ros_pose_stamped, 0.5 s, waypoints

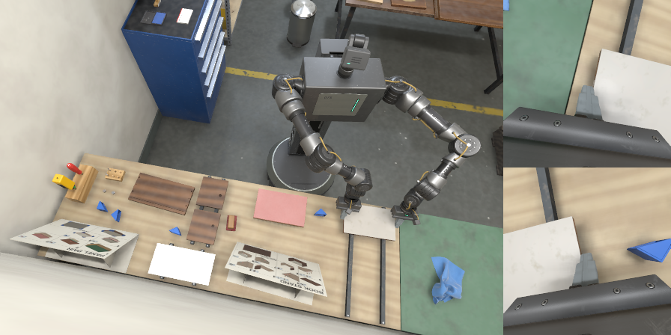R 576 75 39, 42 -8 -91, -15 -99 1, 0. L 616 349 38, 42 -5 -91, -14 -99 -1, 0. Base. Camera 954 -408 1518, -40 1 -92, -1 100 1
right_pose: {position: {x: 0.5760, y: 0.0745, z: 0.0388}, orientation: {x: 0.973, y: -0.074, z: 0.216, w: 0.024}}
right_gripper: {position: 0.0000}
left_pose: {position: {x: 0.6158, y: 0.3486, z: 0.0378}, orientation: {x: 0.974, y: -0.070, z: 0.217, w: 0.009}}
left_gripper: {position: 0.0000}
base: {forward: 0.0000, left: 0.0000, turn_left: 0.000}

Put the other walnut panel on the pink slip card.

right_pose: {position: {x: 0.5706, y: 0.0428, z: 0.0884}, orientation: {x: 0.974, y: -0.072, z: 0.216, w: 0.016}}
right_gripper: {position: 0.0001}
left_pose: {position: {x: 0.6103, y: 0.3048, z: 0.0871}, orientation: {x: 0.974, y: -0.072, z: 0.215, w: 0.016}}
left_gripper: {position: 0.0002}
base: {forward: 0.0001, left: 0.0000, turn_left: 0.000}
